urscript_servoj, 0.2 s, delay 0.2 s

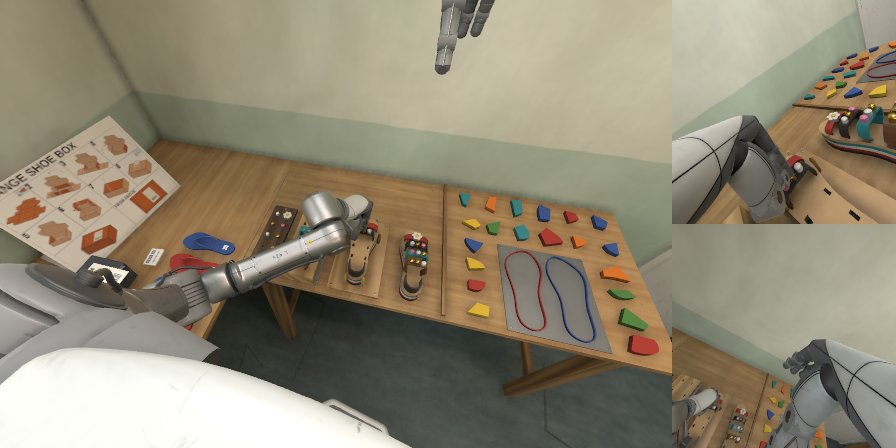R joints 111 35 -60 90 -102 101 -104, 544 68 623, 0 0 -100, 100 0 0, 104, tips 9 -10 133, 25 112 135, 7 113 135, -11 113 131. L joints 15 29 -36 103 11 -53 36, 628 170 92, 16 -14 -98, -95 24 -19, 0, tips 22 -47 87, 19 -51 134, 6 -47 81, -10 -44 72. Torso joints 883. Base. Head 24 52. Camera 121 31 763, 56 25 -79, 41 -91 0
servoj([1.9338, 0.6035, -1.0418, 1.5627, -1.7858, 1.7695, -1.8136]) # right
rq_move(0) # right
set_thumb([0.009, -0.010, 0.133]) # right
set_index([0.025, 0.112, 0.135]) # right
set_middle([0.007, 0.113, 0.135]) # right
set_ring([-0.011, 0.113, 0.131]) # right
servoj([0.2681, 0.5066, -0.6272, 1.8000, 0.2002, -0.9252, 0.6272]) # left
rq_move(255) # left
set_thumb([0.022, -0.047, 0.087]) # left
set_index([0.019, -0.051, 0.134]) # left
set_middle([0.006, -0.047, 0.081]) # left
set_ring([-0.010, -0.044, 0.072]) # left
set_torso([0.883])
set_base([0.000, 0.000, 0.0000])
set_head([0.4222, 0.9018])

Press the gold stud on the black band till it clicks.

servoj([1.9382, 0.6048, -1.0393, 1.5687, -1.7826, 1.7742, -1.8080]) # right
servoj([0.2937, 0.4828, -0.6362, 1.8113, 0.1913, -0.9792, 0.6389]) # left
set_thumb([0.023, -0.048, 0.087]) # left
set_index([0.019, -0.050, 0.134]) # left
set_ring([-0.010, -0.043, 0.072]) # left
set_base([0.000, 0.000, 0.0001])
